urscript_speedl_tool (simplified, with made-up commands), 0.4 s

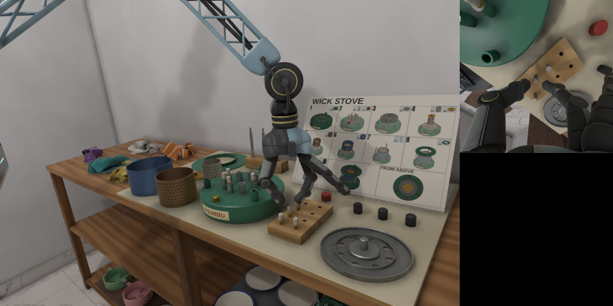R 109 327 674, -1 100 -1, 100 1 3, 21, tips 0 -23 175, 30 125 157, 0 21 178, -30 125 157. Camera 419, -3 28 96, 99 12 0

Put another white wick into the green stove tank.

speedl(in_tool([0.001, 0.001, 0.059, 0.00, 0.00, 0.00]), a=5)
rq_move(218)
set_thumb([0.000, 0.000, 0.000])
set_index([0.000, 0.000, 0.000])
set_middle([0.000, 0.000, 0.000])
set_ring([0.000, 0.000, 0.000])
